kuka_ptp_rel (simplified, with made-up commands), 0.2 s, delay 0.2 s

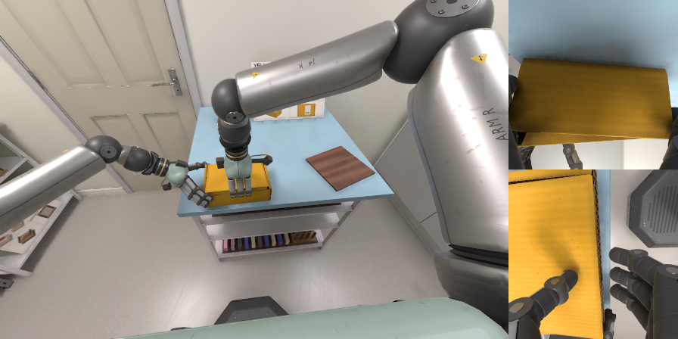R joints 120 8 -114 103 -65 21 3, 485 4 99, 5 0 -100, -100 -3 -5, 34, tips 0 -26 144, 23 26 146, 0 26 146, -23 26 146. L joints 65 55 -69 98 -56 24 -44, 548 123 49, 3 -78 -62, 100 4 0, 126, tips 0 86 138, 23 -82 142, 0 -87 138, -23 -84 141. Torso joints 683. Base. Head -6 47. Camera 134 -6 550, 68 -7 -73, -10 -99 0

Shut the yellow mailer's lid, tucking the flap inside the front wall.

R: PTP_REL {A1 -1.26, A2 -0.77, A3 -0.78, A4 -3.29, A5 -0.23, A6 3.59, A7 -2.92}
R: GRIP(33.0)
L: PTP_REL {A1 0.01, A2 -0.02, A3 -0.01, A4 -0.06, A5 -0.02, A6 0.03, A7 -0.03}
L: SET_thumb({thumb_x 0.0, thumb_y -1.8, thumb_z 1.0})
L: SET_middle({middle_x 0.0, middle_y 1.1, middle_z 0.4})
L: SET_ring({ring_x 0.0, ring_y 0.9, ring_z 0.3})
